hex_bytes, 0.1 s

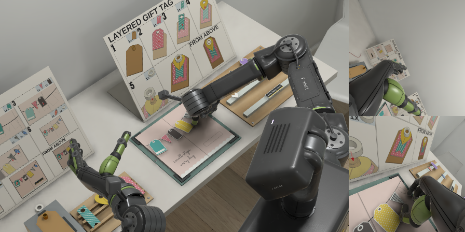R 3 1388 1186, -7 100 4, 31 -2 95, 12, tips 17 28 106, 17 67 108, 6 43 74, -10 40 66, -21 39 60. L -202 933 741, 4 -5 100, 96 -27 -5, 96, tips 15 12 123, 21 -106 124, 4 -106 125, -13 -107 122, -28 -104 102. Base. Camera 1389, -4 76 65, 100 5 0

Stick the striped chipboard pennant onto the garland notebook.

8147E87C981E7F481EDCB800800800800800800800800800800800800800800800800800800800800800000800800800800800800800800800800800800800800800800800800
